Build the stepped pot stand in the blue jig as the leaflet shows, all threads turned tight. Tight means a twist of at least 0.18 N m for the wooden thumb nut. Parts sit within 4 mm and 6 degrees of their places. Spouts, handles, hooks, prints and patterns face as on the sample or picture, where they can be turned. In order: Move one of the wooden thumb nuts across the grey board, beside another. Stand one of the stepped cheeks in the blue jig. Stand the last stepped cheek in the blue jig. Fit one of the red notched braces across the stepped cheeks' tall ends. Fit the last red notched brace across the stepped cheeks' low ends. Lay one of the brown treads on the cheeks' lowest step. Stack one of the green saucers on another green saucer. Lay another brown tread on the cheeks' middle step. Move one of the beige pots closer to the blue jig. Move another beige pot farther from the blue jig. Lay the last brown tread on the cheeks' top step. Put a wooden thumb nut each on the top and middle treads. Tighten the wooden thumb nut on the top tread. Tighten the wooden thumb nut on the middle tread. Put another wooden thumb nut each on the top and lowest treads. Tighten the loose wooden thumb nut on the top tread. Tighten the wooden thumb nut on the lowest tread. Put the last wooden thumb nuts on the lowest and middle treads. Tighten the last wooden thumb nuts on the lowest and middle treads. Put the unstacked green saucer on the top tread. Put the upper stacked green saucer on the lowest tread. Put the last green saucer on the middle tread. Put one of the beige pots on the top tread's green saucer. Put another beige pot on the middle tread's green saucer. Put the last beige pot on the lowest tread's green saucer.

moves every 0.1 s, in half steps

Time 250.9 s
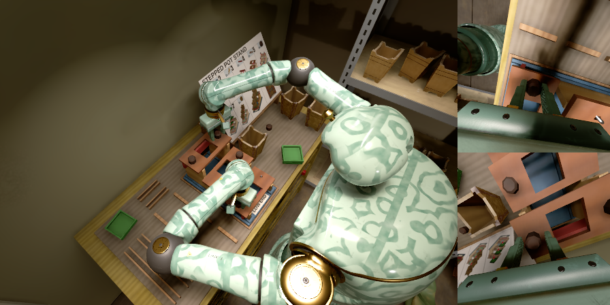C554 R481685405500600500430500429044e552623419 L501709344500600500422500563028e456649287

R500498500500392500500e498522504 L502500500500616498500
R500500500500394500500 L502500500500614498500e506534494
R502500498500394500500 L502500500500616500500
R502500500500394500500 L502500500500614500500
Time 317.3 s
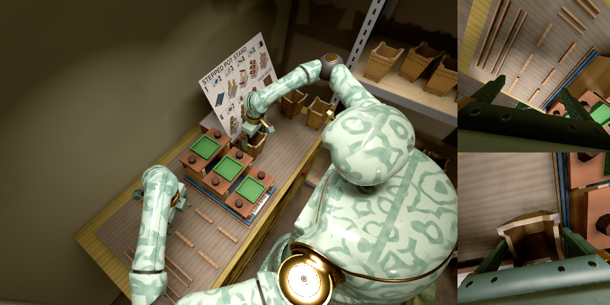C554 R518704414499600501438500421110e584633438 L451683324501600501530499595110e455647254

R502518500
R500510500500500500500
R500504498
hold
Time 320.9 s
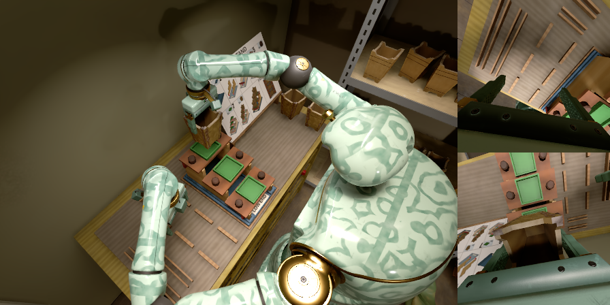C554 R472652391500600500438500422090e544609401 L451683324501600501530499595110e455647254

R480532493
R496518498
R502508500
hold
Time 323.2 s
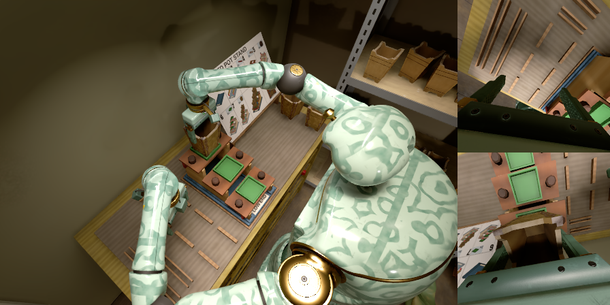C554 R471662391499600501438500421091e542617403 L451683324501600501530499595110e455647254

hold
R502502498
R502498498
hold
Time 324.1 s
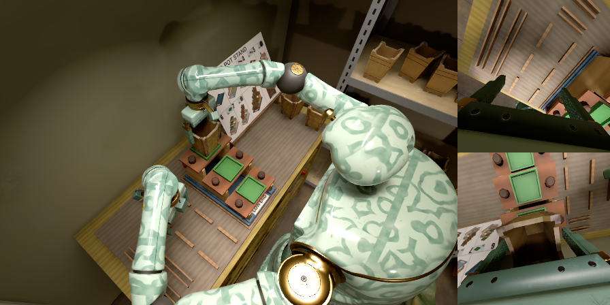C554 R471659391500600501438500421110e542615402 L451683324501600501530499595110e455647254

R506430502
R527432521e519474513
R550444541e540478546
R571474560500504500500
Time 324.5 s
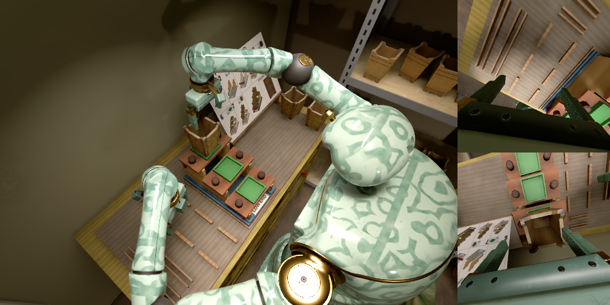C554 R477646397499600501438500422110e546610405 L451683324501600501530499595110e455647254

R581502566
R585524568500504498500
R585530568498506498500
R585534570498506498500
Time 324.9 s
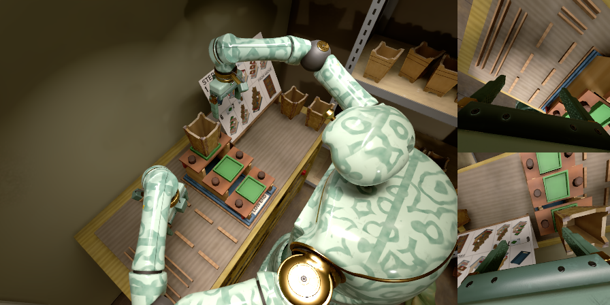C554 R492649409499600501435500424110e562610422 L451683324501600501530499595110e455647254

R585534570500506498500
R583534566500506498500
R583534566
R583534566500504498500e584534540
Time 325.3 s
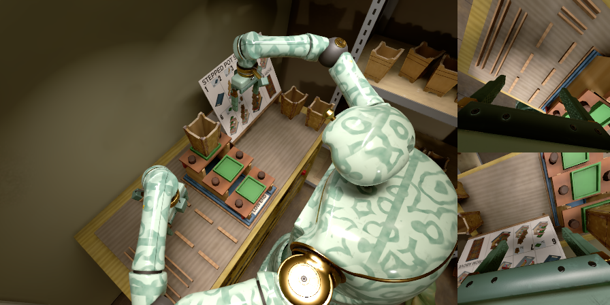C554 R512658425499600501433500426110e580615434 L451683324501600501530499595110e455647254

R583532568500506500500e582536532
R581530566500506500500e583536526
R581532566500506498500e579530518
R583532566500506498500
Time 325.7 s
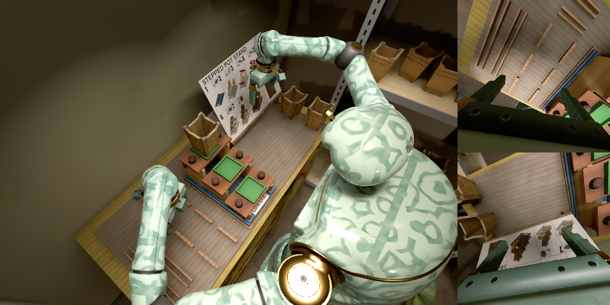C554 R528664440499600501429500429110e598623440 L451683324501600501530499595110e455647254

R583530566
R583532566500504500500
R581532568500506500500
R581532566500506498500
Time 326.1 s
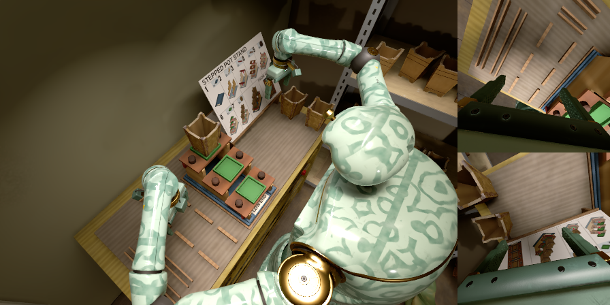C554 R546671454499600500427500432110e615629440 L451683324501600501530499595110e455647254

R581532566500506498500
R579534566
R579538564500504500500
R575544560502506500500
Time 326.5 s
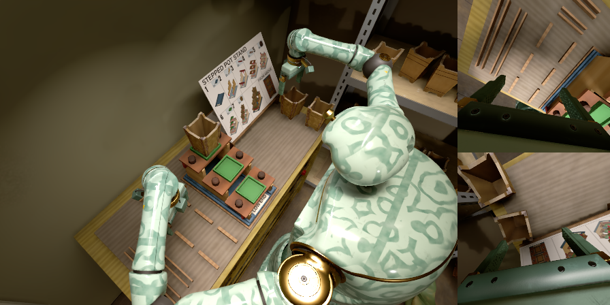C554 R563679468499600500425499434110e627634438 L451683324501600501530499595110e455647254

R567552555
R548554540
R531550526500502500500
R513534511
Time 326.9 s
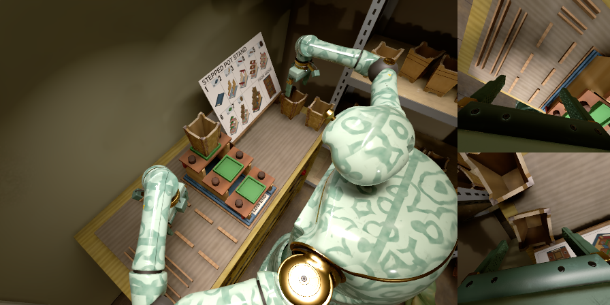C554 R572690476500600500423500436110e633638437 L451683324501600501530499595110e455647254

R504516502
R500506498
R500502498
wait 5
R500502500
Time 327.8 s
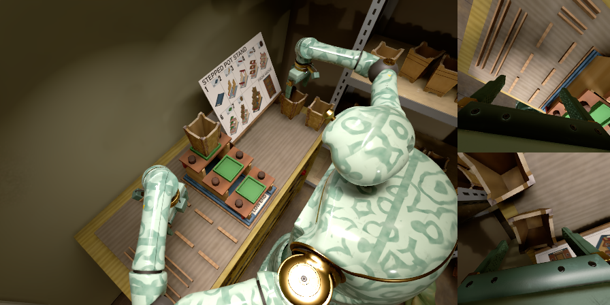C554 R572692476500600500423500436110e633638436 L451683324501600501530499595110e455647254

R500510500
R500524498
R500538498
R500544498
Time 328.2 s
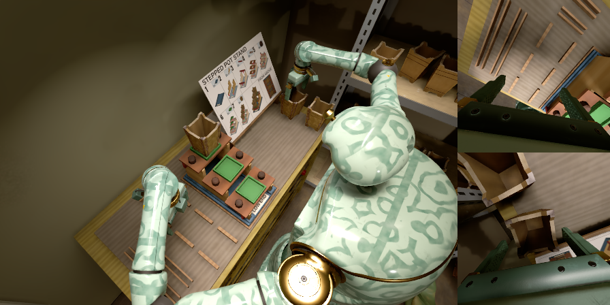C554 R572697476500600500423500436110e633639436 L451683324501600501530499595110e455647254

R500544500
R500536500
R500528500
R500518498
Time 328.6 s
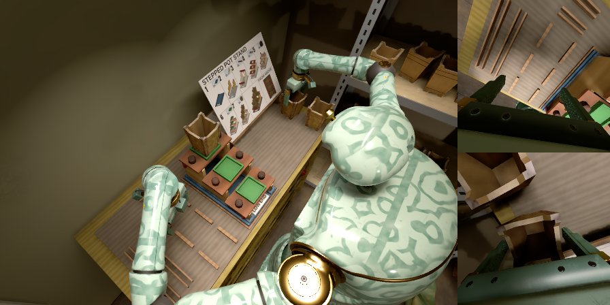C554 R571704476500600500423500436110e632641437 L451683324501600501530499595110e455647254

R502510498
R502504500
hold
hold
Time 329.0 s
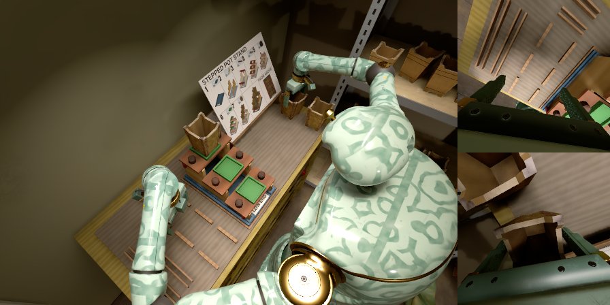C554 R572706476500600500423500436110e632642437 L451683324501600501530499595110e455647254

R500500498500500500460
R500500498500500500460
R500498498500500500460
R500498500500500500490
R500498500500500500490
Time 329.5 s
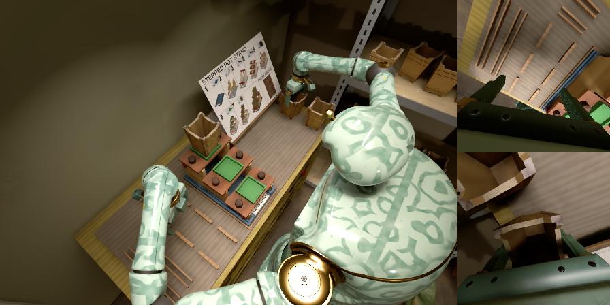C554 R572707476500600500423500436090e632642437 L451683324501600501530499595110e455647254

R500498500500500500490
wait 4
R500490498
R500480498
R500462496
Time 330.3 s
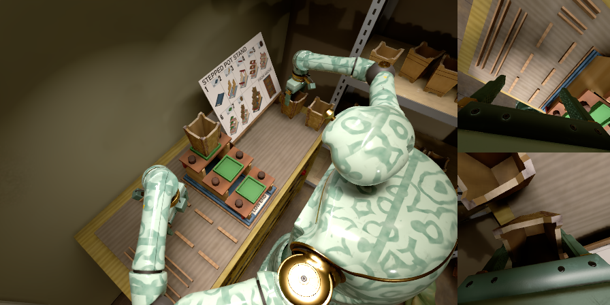C554 R571705476500600500423500436090e632641437 L451683324501600501530499595110e455647254

R496444492500498500500
R483428479
R470420464500496500500
R457426446
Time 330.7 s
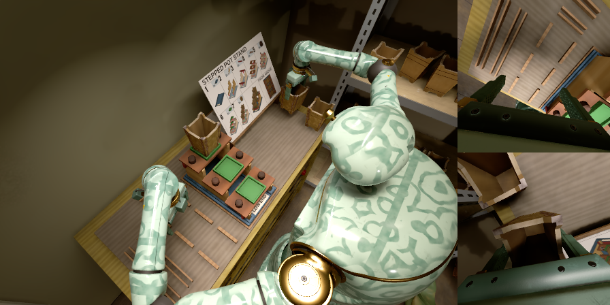C554 R568691472499600500424500435090e632639437 L451683324501600501530499595110e455647254

R447440431500496498500
R442454423500494500500
R438466421500494500500e463478510
R436472419498496500500
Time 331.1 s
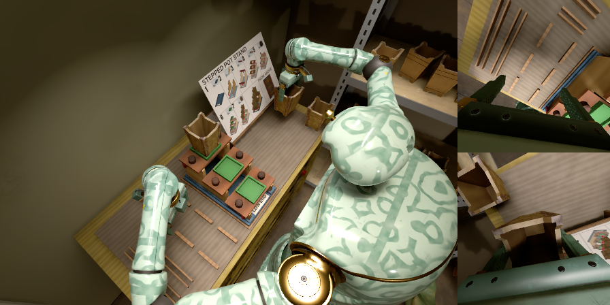C554 R556681457500600501427501432090e627635438 L451683324501600501530499595110e455647254

R434474417498496500500
R434476415498494500500
R436476417500494500500
R438476419500496502500
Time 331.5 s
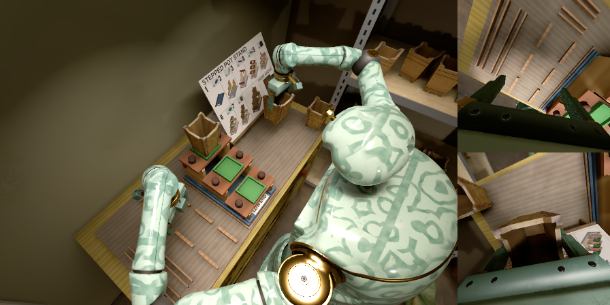C554 R543676439500600501429501429090e614631441 L451683324501600501530499595110e455647254

R436474417500496502500
R438474419498494500500
R436474419498494500500
R436476417
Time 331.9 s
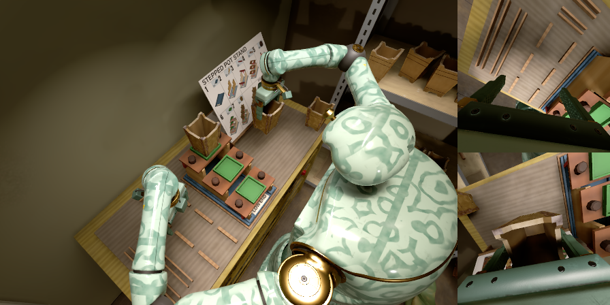C554 R529671422500600500432500427090e599625440 L451683324501600501530499595110e455647254

R436476419500496502500
R438476419500494502500
R438474419500494500500
R436474419500494500500
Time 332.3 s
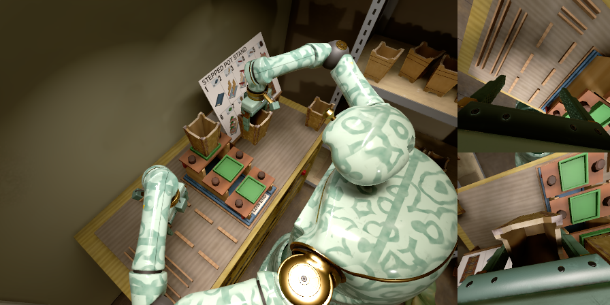C554 R516666405500600501434501425090e581618435 L451683324500600501530499595110e455647254

R436476417e416480458
R436478417500496502500
R436482419500494502500
R438490421
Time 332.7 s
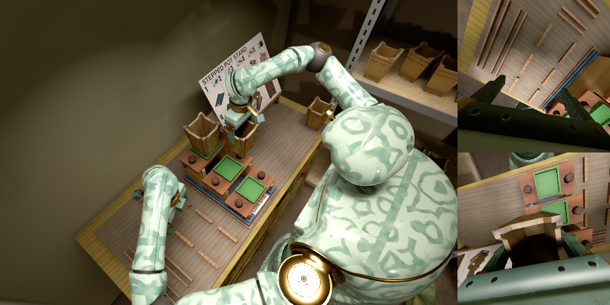C554 R504662389500600501436501423090e563614424 L451683324501600501530499595110e455647254

R442502425500496502500
R455522444
R472536465
R489530485
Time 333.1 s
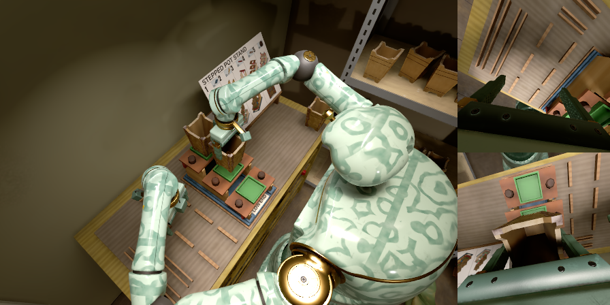C554 R493665375500600501438501421090e552615415 L451683324501600501530499595110e455647254

R498516498
hold
R502502500
hold
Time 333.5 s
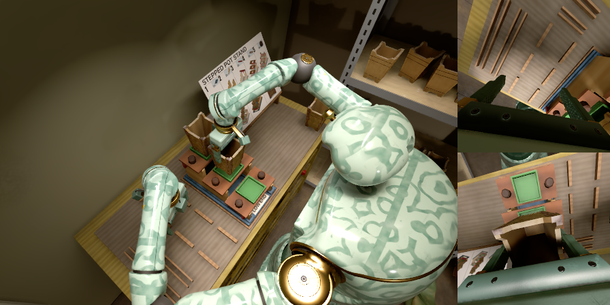C554 R492668374500600501438500421090e551617415 L451683324501600501530499595110e455647254

hold
hold
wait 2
R500502500
R502506500
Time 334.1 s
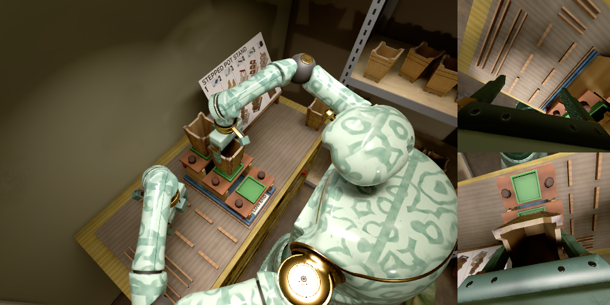C554 R492669374500600501438500421090e551617415 L451683324501600501530499595110e455647254

R502510498498500500500
R502514498
R502516498e500518506
R502516500e498518504
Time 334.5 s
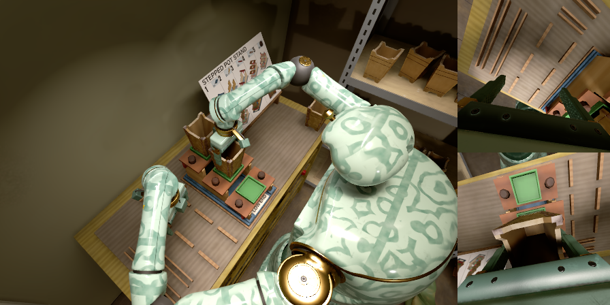C554 R492672374500600500438500421090e551620416 L451683324501600501530499595110e455647254

R502514500
R502512500
R502510498
R500504500
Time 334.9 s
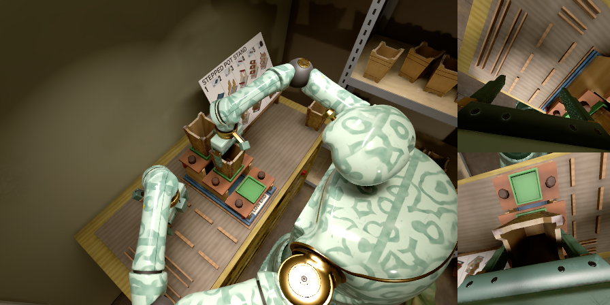C554 R492675374500600500438500421090e551622417 L451683324501600501530499595110e455647254

R500502500
hold
hold
R500502500500500500520
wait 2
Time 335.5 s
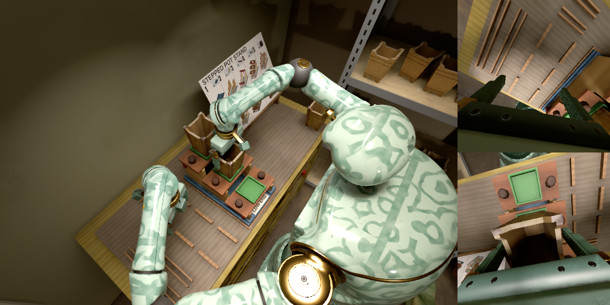C554 R492675374500600500438500421110e551622417 L451683324501600501530499595110e455647254

hold
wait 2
R502486500
R502470500
R500448500
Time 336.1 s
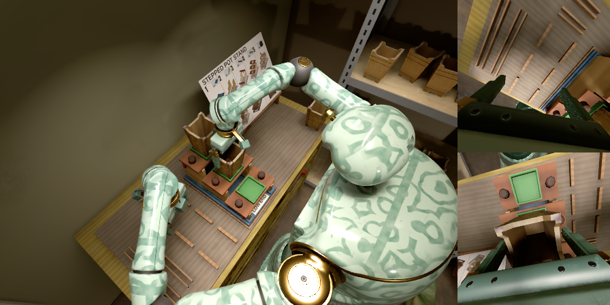C554 R492672374500600500438500421110e551620417 L451683324501600501530499595110e455647254

R504434502
R525432515
R548442534
R569470552
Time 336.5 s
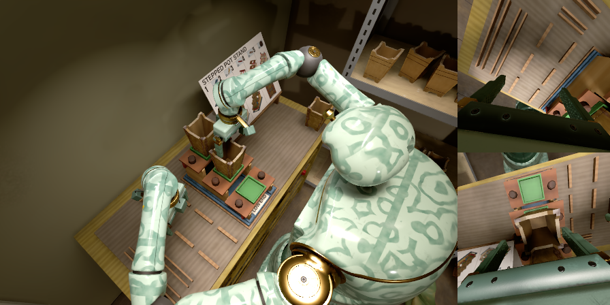C554 R497659378499600500438500421110e557611418 L451683324501600501530499595110e455647254

R581498560e575510560
R585516562e583522562
R585526564 Le500506502
R585530562
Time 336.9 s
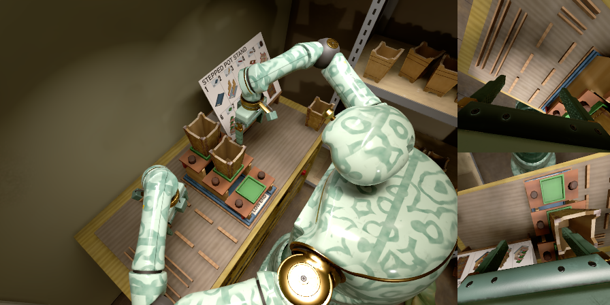C554 R513661391499600500438499421110e574614431 L451683324501600501530499595110e455647254

R585532560
R585530562
R583530562
R583530560
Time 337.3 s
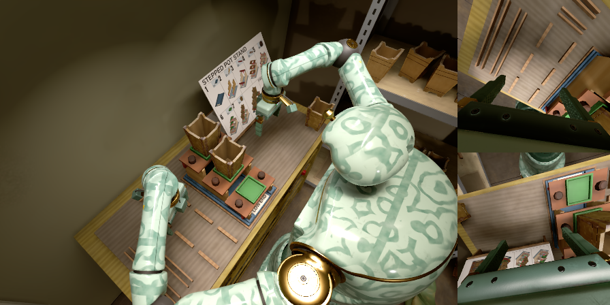C554 R529666402499600500438499421110e595620439 L451683324501600501530499595110e455648254

R585530562
R585530562
R585530560
R585530560
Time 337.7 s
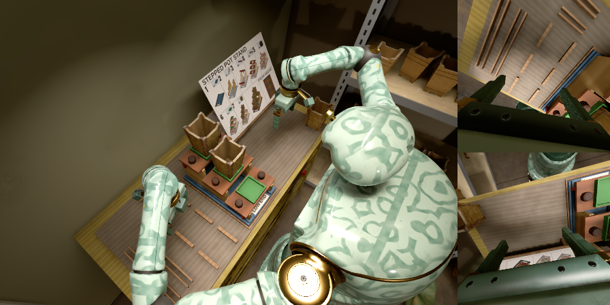C554 R548673417499600500438499421110e617628440 L451683324501600501530499595110e455648254

R585530562
R583530562
R583530562
R583530560
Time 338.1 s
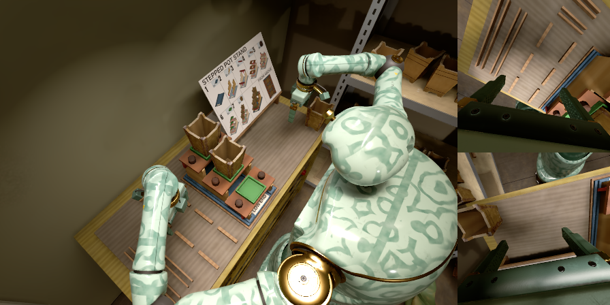C554 R566680430499600500438499421110e638635434 L451683324501600501530499595110e455648254

R583530562
R583530562
R583528562
R581528560
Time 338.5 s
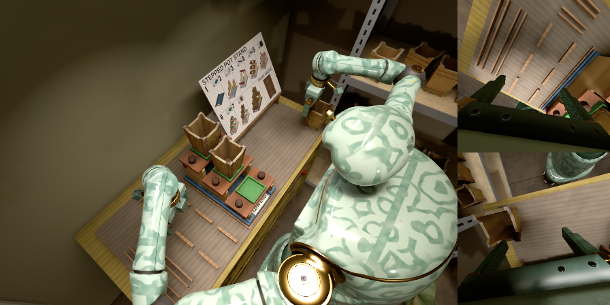C554 R581685442499600500438499421110e653638425 L451683324501600501530499595110e455648254

R577526558
R566522549
R550518537
R531510524
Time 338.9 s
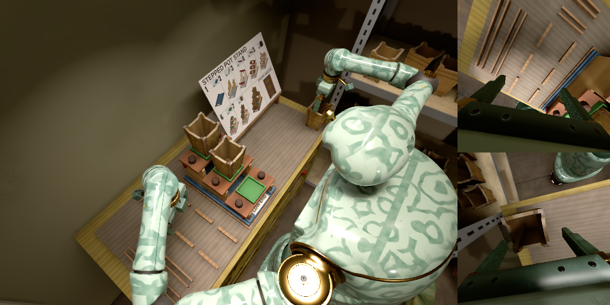C554 R596691453500600499438499421110e660639419 L451683324501600501530499595110e455648254

R515504511
R506500504
R502500500
hold
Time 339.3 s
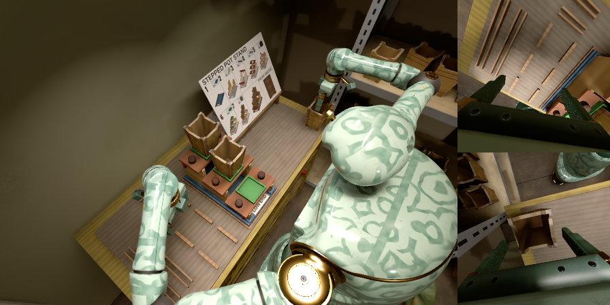C554 R599692456500600500438500421110e661639418 L451683324501600501530499595110e455648254

hold
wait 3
R500504500
R500510500
R500524500502500500500
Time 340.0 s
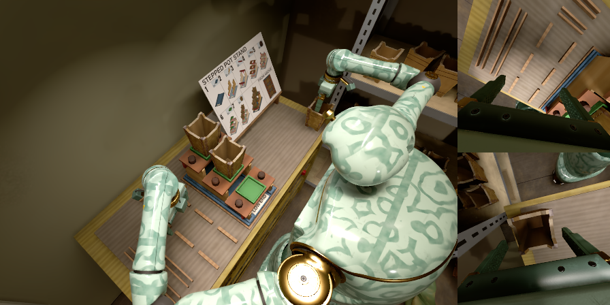C554 R599693456500600500438500421110e661639418 L451683324501600501530499595110e455648254

R498536500e502508500
R500544498e502510502
R500544500
R500536500
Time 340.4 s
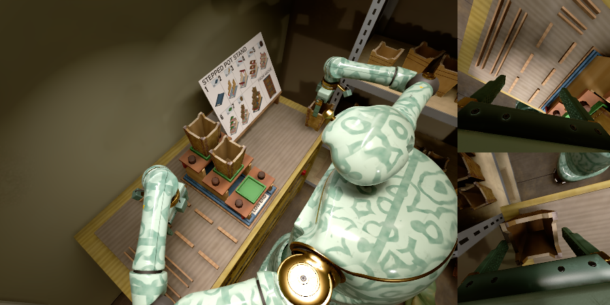C554 R599702456500600501438501421110e661641418 L451683324501600501530499595110e455648254

R500530498
R500520498
R502510500
R502504500
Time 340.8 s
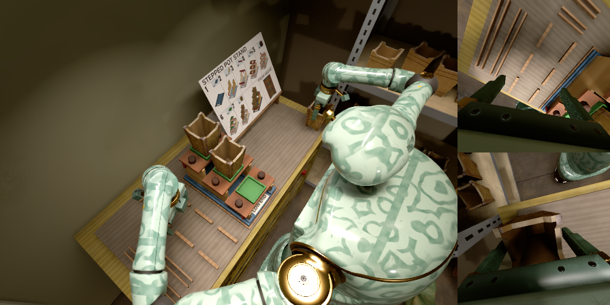C554 R598706456500600501438501421110e660641419 L451683324501600501530499595110e455648254

hold
hold
R500498500500500500460
R500498500500500500460
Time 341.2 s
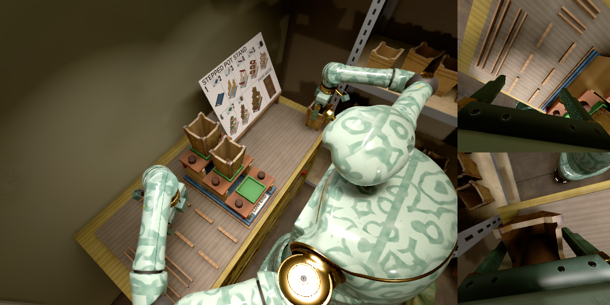C554 R599707456500600501438501421110e661641419 L451683324501600501530499595110e455648254

R500498500500500500460
R500500498500500500490
R500500498500500500490
R500500498500500500490
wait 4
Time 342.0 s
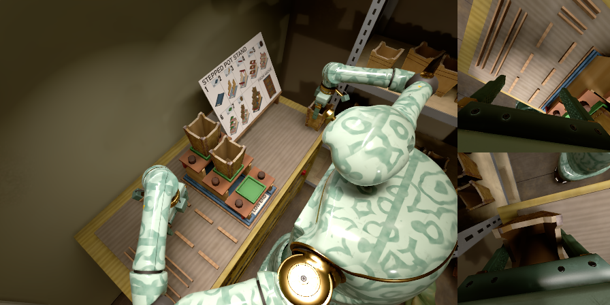C554 R599707456500600501438501421090e660641419 L451683324501600501530499595110e455648254

R500490500
R500480498
R491466490
R479458475
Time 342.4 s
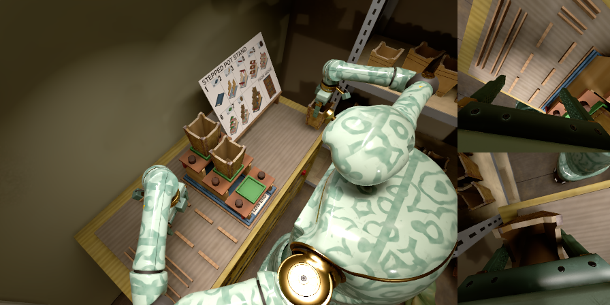C554 R597702454500600501438501421090e661640419 L451683324501600501530499595110e455648254

R458456454
R443462435
R436470425
R430474420
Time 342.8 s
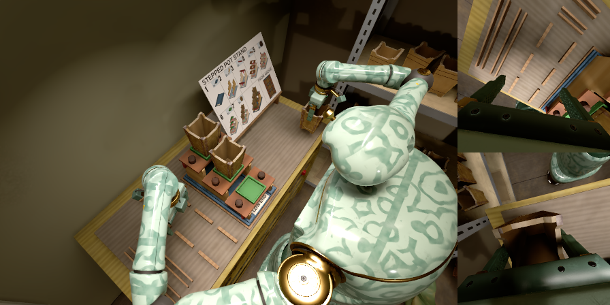C554 R585694441500600501438501421090e657639422 L451683324501600501530499595110e455648254

R428474418
R430476418
R430476420
R430476418e420488546
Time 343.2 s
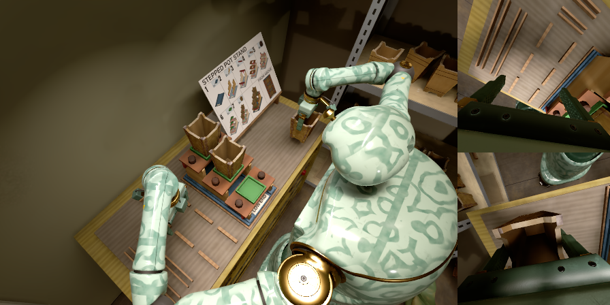C554 R572690426500600501438501421090e644638431 L451683324500600501530499595110e455648254

R430476418e412478544
R430474420e402472539
R430474420e392470533
R428474418
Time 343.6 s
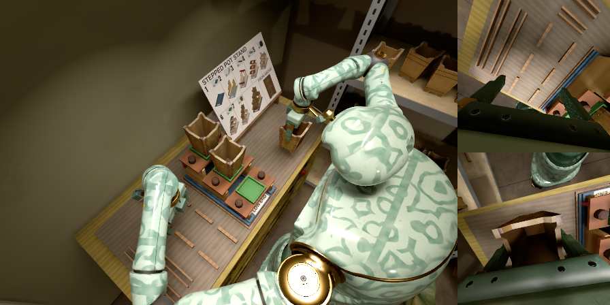C554 R556685407500600501438501421090e623632439 L451683324500600501530499595110e455648254

R428474418
R428474418498500502500
R430476418
R430476420
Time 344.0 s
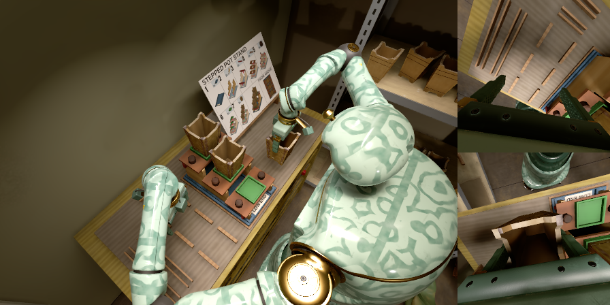C554 R541680390500600501438501421090e597624440 L451683324500600501530499595110e455648254

R430474420
R428474418
R428476418
R426480418e399480443
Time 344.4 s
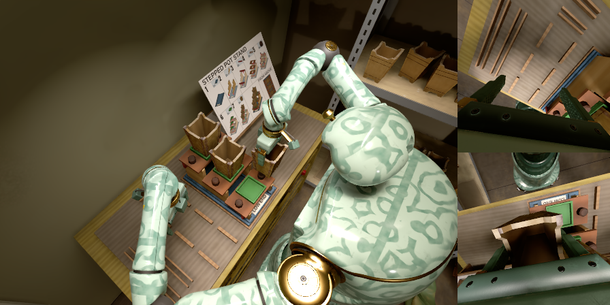C554 R526675373500600501438501421090e573616431 L451683324500600501530499595110e455648254

R428490420
R434504425
R449522441
R468534462
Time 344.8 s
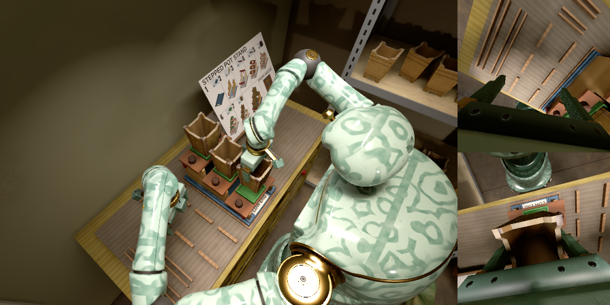C554 R514677359500600501438501421090e556616419 L451683324501600501530499595110e455648254

R483530483
R494516496
R500506502
hold
